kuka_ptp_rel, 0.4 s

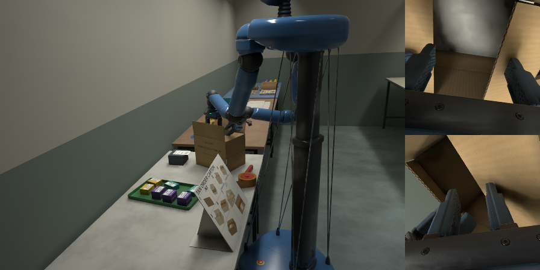R joints -41 -12 112 -33 -65 -24, 459 -31 246, 74 0 -67, -63 35 -70, 36. L joints -24 26 82 0 -107 -66, 544 10 264, 1 0 -100, 100 1 1, 94. Torso joints 831. Base. Camera -817 1428 850, 69 -66 -30, -71 -71 -7

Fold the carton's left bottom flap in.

R: PTP_REL {A1 0.09, A2 0.18, A3 -0.21, A4 0.06, A5 0.05, A6 -0.07}
R: GRIP(36.2)
L: PTP_REL {A1 -0.55, A2 -2.85, A3 -1.31, A4 0.02, A5 4.14, A6 0.56}
